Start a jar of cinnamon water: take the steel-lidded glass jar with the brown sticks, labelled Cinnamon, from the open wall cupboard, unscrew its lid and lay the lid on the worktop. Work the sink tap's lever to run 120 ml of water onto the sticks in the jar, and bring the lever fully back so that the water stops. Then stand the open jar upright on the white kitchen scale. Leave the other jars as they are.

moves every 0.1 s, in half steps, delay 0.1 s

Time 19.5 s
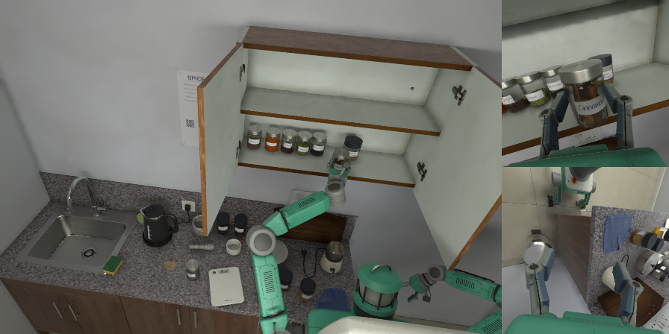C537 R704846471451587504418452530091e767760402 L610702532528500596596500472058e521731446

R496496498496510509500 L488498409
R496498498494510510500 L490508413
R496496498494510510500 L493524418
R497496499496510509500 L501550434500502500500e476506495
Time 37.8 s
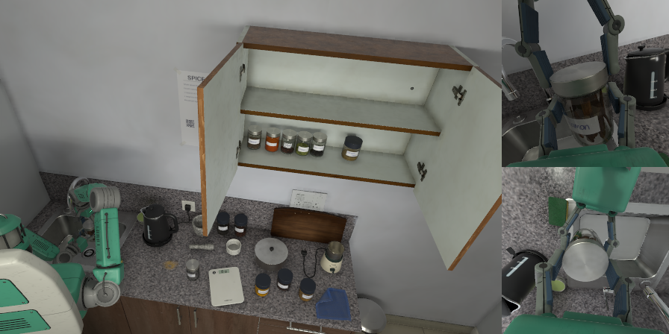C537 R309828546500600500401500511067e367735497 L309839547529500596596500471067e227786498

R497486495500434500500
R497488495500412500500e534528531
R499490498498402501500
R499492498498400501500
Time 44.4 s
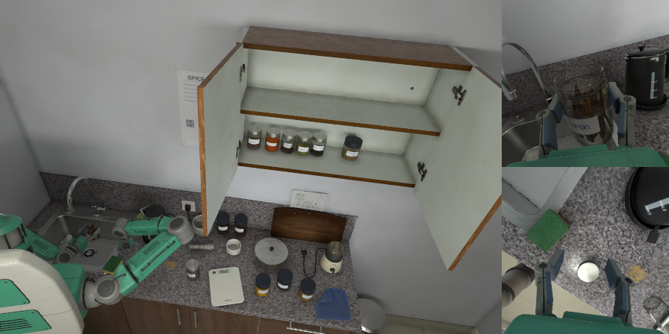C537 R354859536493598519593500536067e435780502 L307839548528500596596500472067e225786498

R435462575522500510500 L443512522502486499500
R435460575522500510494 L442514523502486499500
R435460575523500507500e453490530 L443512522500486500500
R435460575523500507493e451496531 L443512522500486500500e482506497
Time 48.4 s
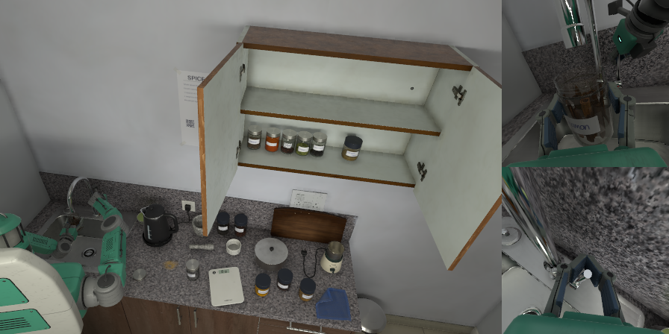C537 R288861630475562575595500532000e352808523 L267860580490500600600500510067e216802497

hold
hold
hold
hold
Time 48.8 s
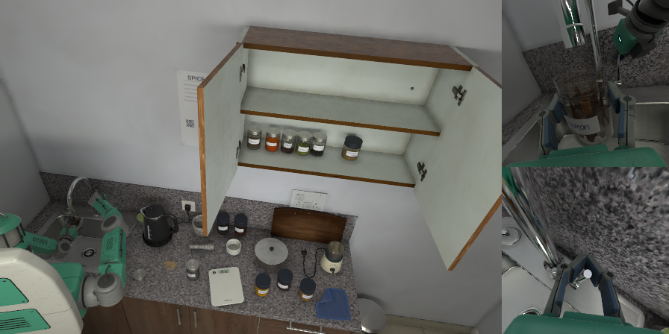C537 R288860630475562575595500532000e352808523 L267860580490500600600500510067e216802497

hold
L502494496
hold
hold
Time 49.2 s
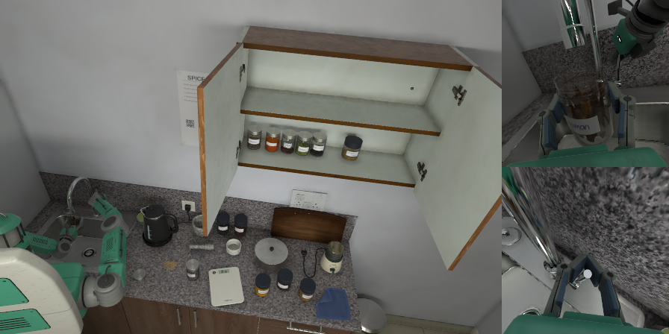C537 R288860630475562575595500532000e352808523 L267860580490500600600500510067e216802497

hold
R501496486
R499496479
R500496472
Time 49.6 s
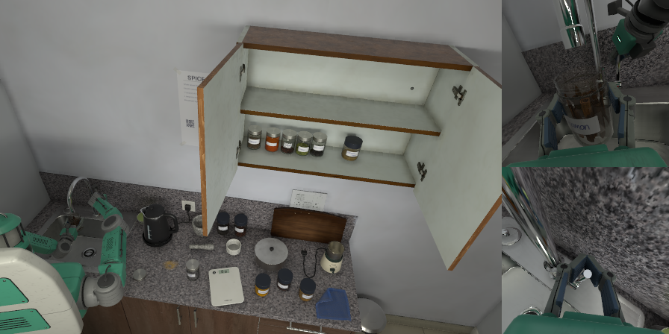C537 R288860629475561575595500532000e354807523 L267860581490500600600500510067e216802497

R499496470
hold
R501496486500500500520
hold
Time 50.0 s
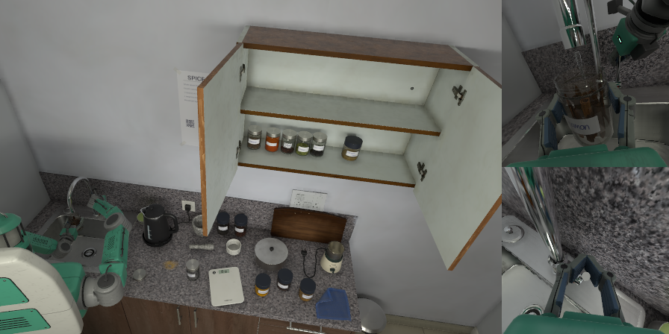C537 R288861627475561575595500532000e356805524 L267860580490500600600500510067e216802497

hold
hold
hold
hold
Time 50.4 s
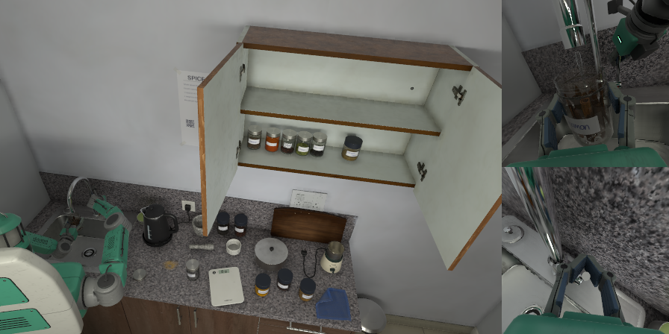C537 R288861627475561575595500532000e356805524 L267860580490500600600500510067e216802497

hold
hold
R503496493
hold
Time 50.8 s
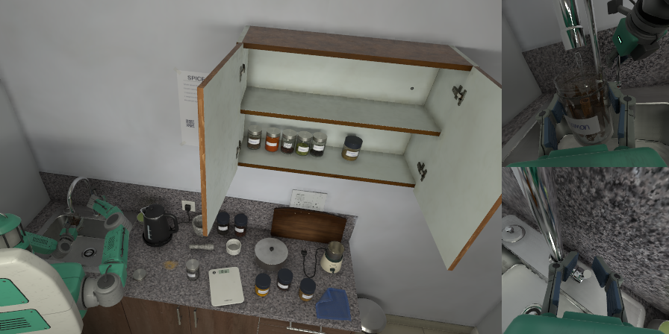C537 R288860626475561575595500532026e357805524 L267860580490500600600500510067e216802497

R504496491
R508494474
R515494454
R520496444 L501496497
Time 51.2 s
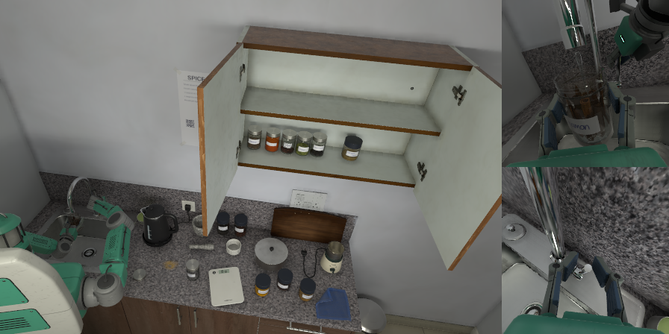C537 R289860622475561575595500532026e362801525 L267860580490500600600500510067e216802497

R519498447
R510498466
R502498485
hold
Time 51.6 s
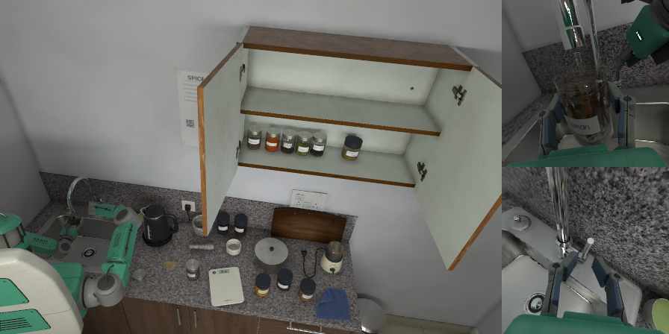C537 R292860615475561575595500532026e369797526 L267860580490500600600500510067e216802497

R501498497498500501474
R501496497
hold
hold
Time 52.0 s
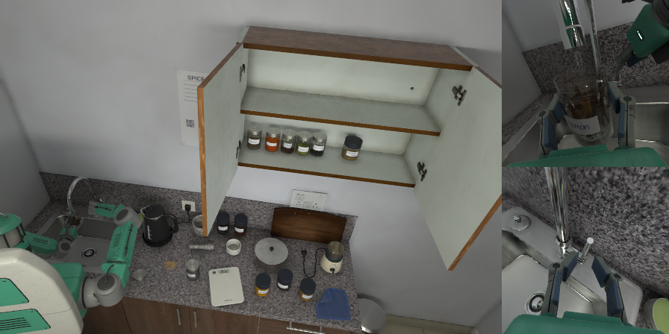C537 R292860615474562574595500532021e369797526 L267860580490500600600500510067e216802497

hold
R500496496
hold
hold
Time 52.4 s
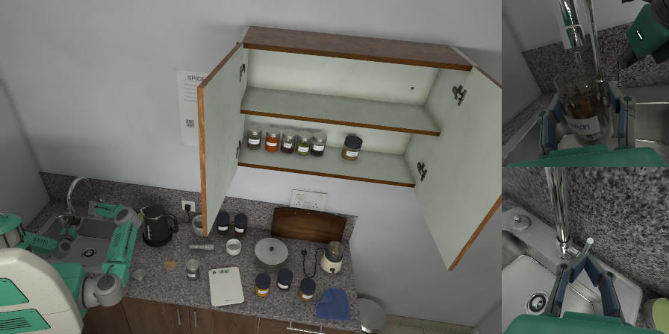C537 R292860615475562574595500532000e369797526 L267860580490500600600500510067e216802497

hold
hold
R499496494
hold
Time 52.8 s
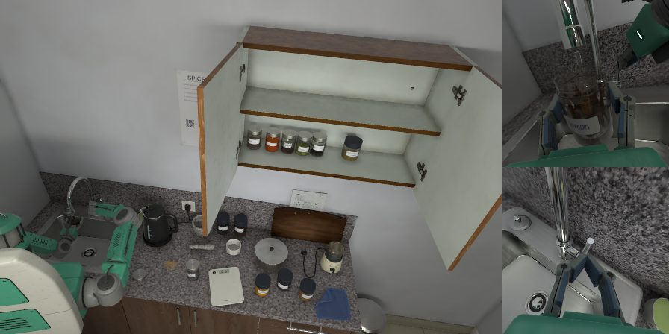C537 R292860615475562574595501532000e369797526 L267860580490500600600500510067e216802497

R500494496
Re497512499
hold
hold
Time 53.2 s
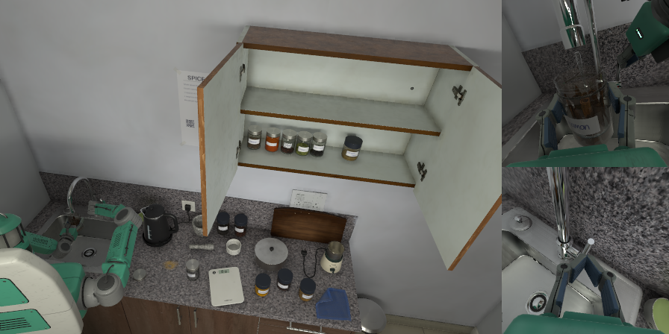C537 R291860615474562574595501532000e370797526 L267860580490500600600500510067e216802497

hold
hold
hold
hold
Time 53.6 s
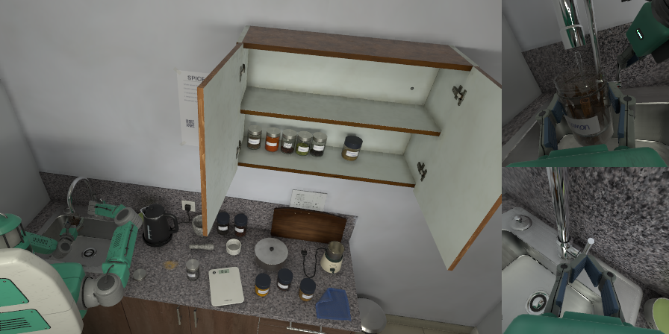C537 R291860615474562574595501532000e370797526 L267860580490500600600500510067e216802497

hold
hold
hold
hold
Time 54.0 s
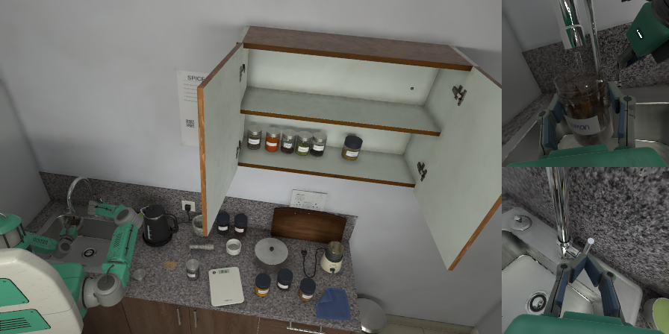C537 R292860615474562574595501532000e370797526 L267860580490500600600500510067e216802497

hold
hold
hold
hold
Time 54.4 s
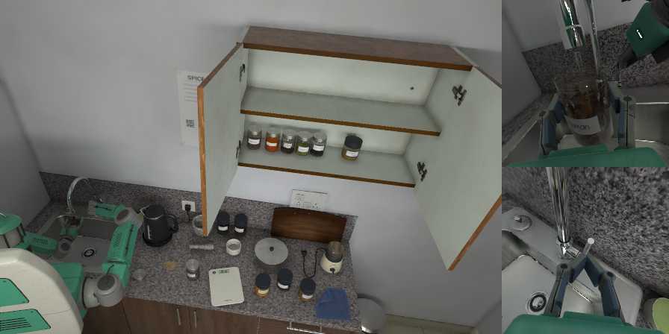C537 R291860615474562574595501532000e370797526 L267860580490500600600500510067e216802497

hold
hold
hold
hold
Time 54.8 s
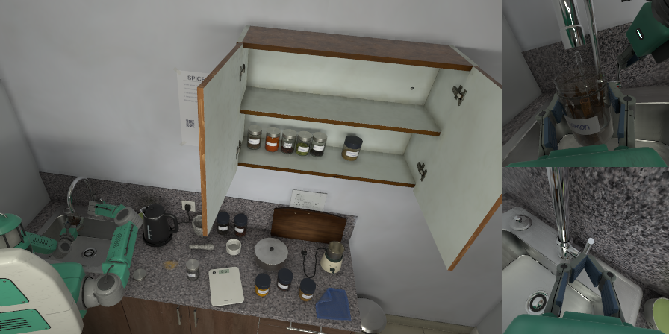C537 R291860615474562574595501532000e370797526 L267860580490500600600500510067e216802497

hold
hold
hold
hold
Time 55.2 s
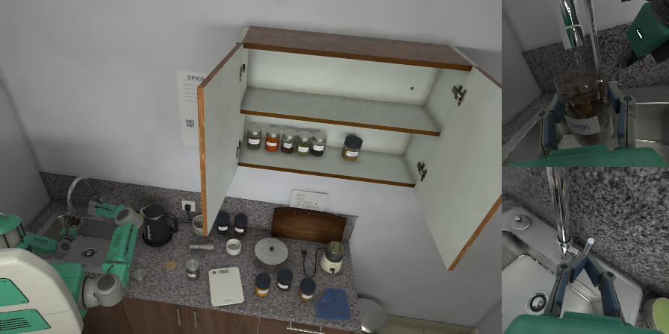C537 R291860615474562574595501532000e370797526 L267860580490500600600500510067e216802497

hold
hold
hold
hold
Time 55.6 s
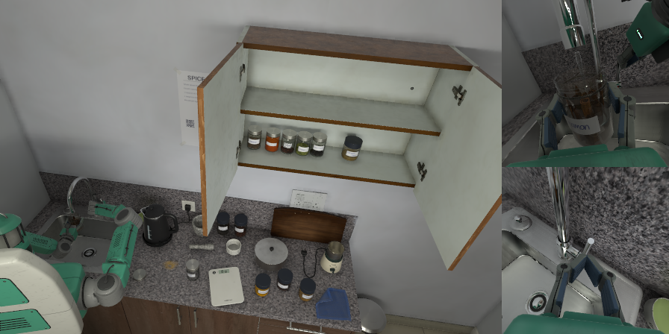C537 R291860615474562574595501532000e370797526 L267860580490500600600500510067e216802497

hold
hold
hold
hold
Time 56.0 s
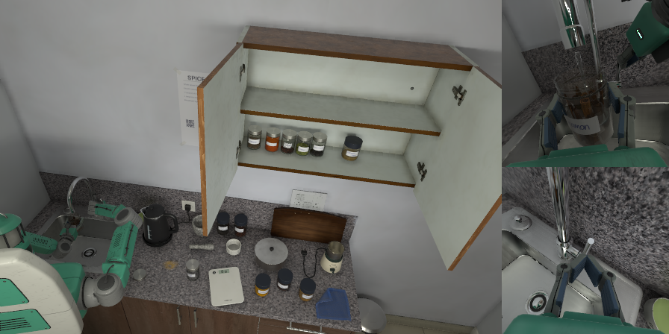C537 R291860615474562574595501532000e370797526 L267860580490500600600500510067e216802497

hold
hold
hold
hold
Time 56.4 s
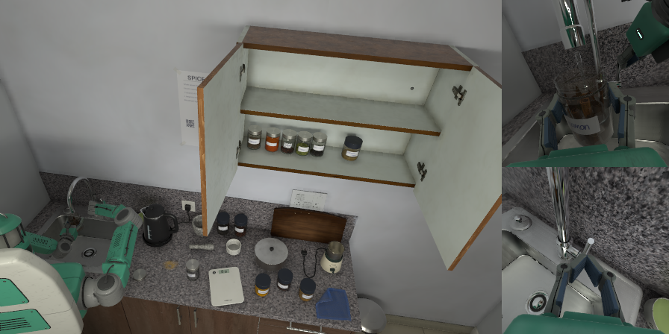C537 R291860615474562574595501532000e370797526 L267860580490500600600500510067e216802497

hold
hold
hold
hold
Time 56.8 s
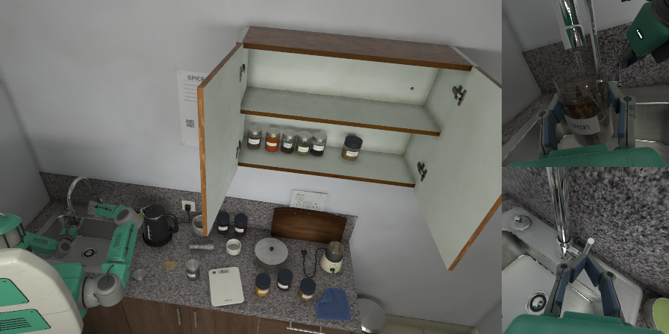C537 R291860615474562574595501532000e370797526 L267860580490500600600500510067e216802497

hold
hold
hold
hold
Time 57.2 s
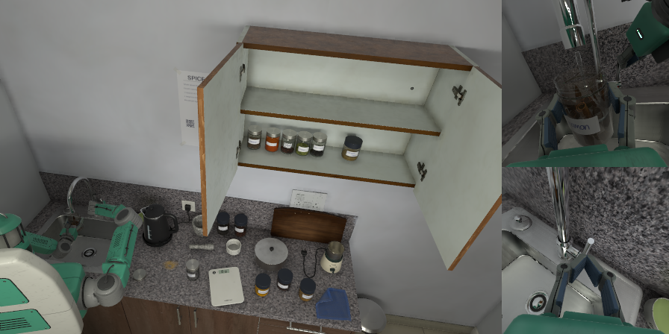C537 R291860615474562574595501532000e370797526 L267860580490500600600500510067e216802497

hold
hold
hold
hold
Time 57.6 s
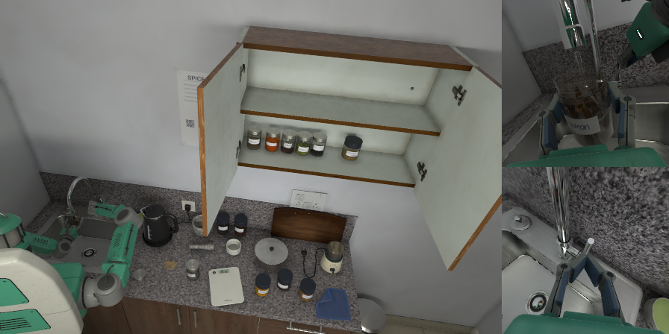C537 R291860615474562574595501532000e370797526 L267860580490500600600500510067e216802497

hold
hold
hold
hold
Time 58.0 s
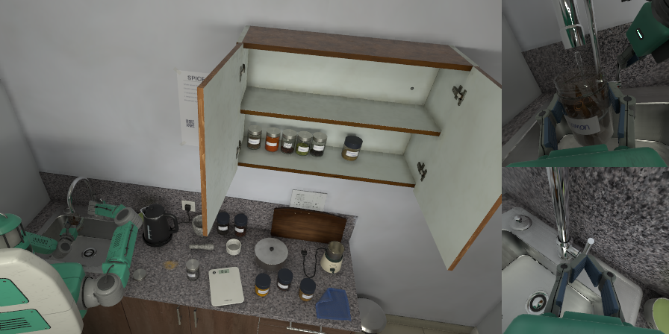C537 R291860615474562574595501532000e370797526 L267860580490500600600500510067e216802497

hold
hold
hold
hold
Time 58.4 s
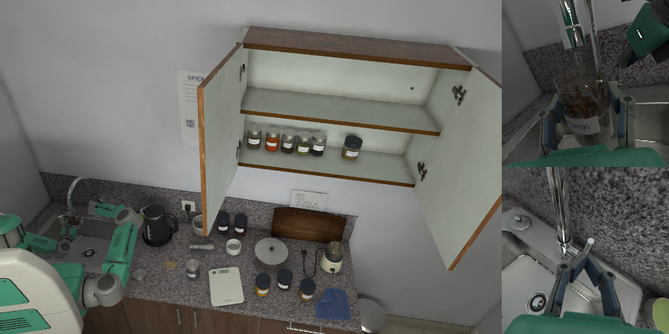C537 R291860615474562574595501532000e370797526 L267860580490500600600500510067e216802497

hold
hold
hold
hold
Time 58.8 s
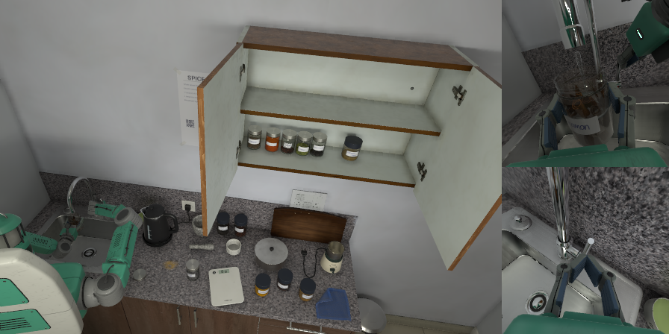C537 R291860615474562574595501532000e370797526 L267860580490500600600500510067e216802497

hold
hold
hold
hold
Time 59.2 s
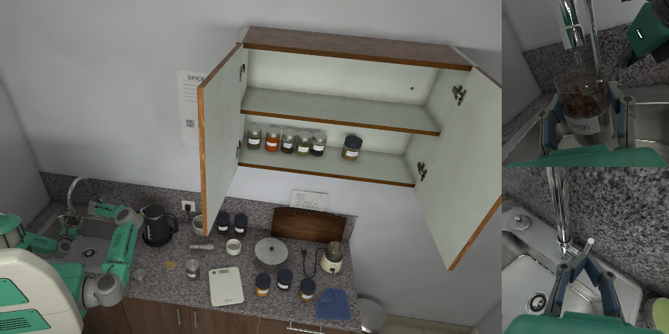C537 R291860615474562574595501532000e370797526 L267860580490500600600500510067e216802497

R501496497
R498496508
R495494519
R497494523
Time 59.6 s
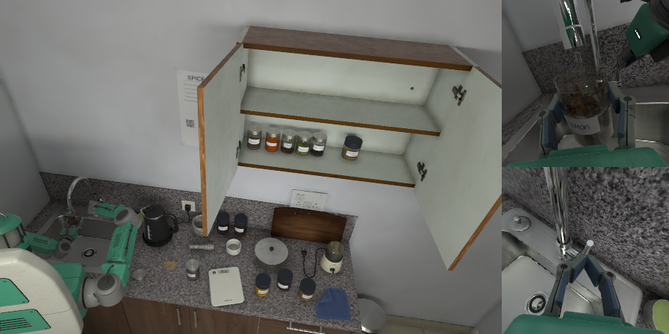C537 R291860617474562574595501532000e367798526 L267860580490500600600500510067e216802497

R501494518
R502496515
R503496517502500499500
hold
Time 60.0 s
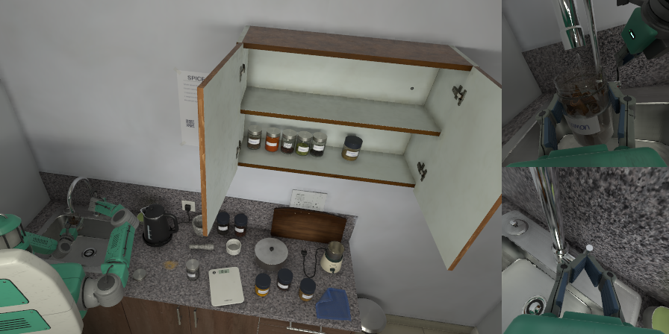C537 R291859621474562574595500532000e365799525 L267860580490500600600500510067e216802497

hold
R500500496500500500500
hold
hold
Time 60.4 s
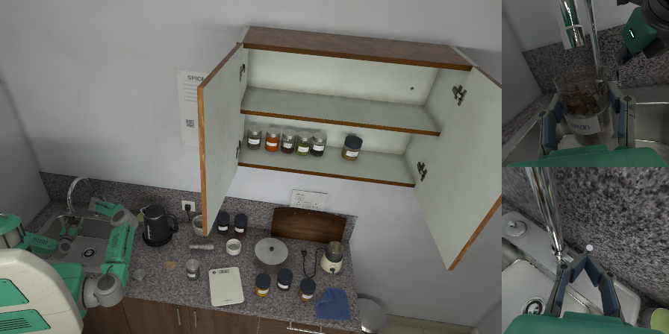C537 R291859621474562575595500532000e365799525 L267860580490500600600500510067e216802497

hold
hold
R513484455 L519496473
R528470414e575450502 L538496450
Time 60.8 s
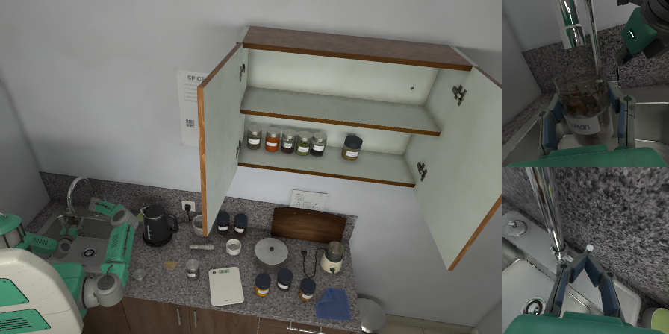C537 R292859618474562574595500532000e368797526 L268860579490500600600500510067e216802498

R542460394e588450499 L550492435
R544460395e582458493 L550488435
R549462401495498499500e576456487 L542482438500508500500
R552460407490496494500e573454482 L537474436500518500500
